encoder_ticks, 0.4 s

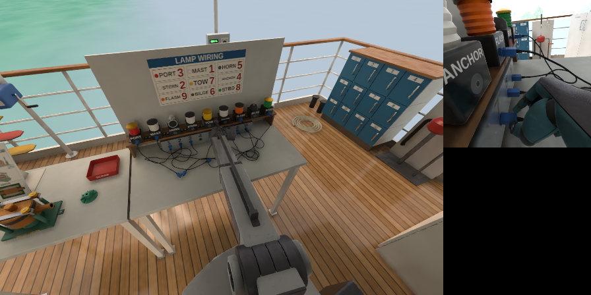R joints 14 77 238 -55 -52 136, 832 -322 55, 65 -23 -73, -32 -95 1, 0, tips 11 37 121, 16 66 123, 7 33 70, -8 29 65, -17 31 56. Torso joints 673. Base. Camera 28 134 836, 64 -31 -71, -44 -90 0
2207,2922,238,1417,1453,3595,0,11,37,121,16,66,123,7,33,70,-8,29,65,-17,31,56,673,0,0,2048

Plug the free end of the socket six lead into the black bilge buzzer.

2235,2933,154,1546,1637,3342,13,14,25,122,15,73,123,7,34,80,-8,29,72,-18,31,64,673,0,0,2048
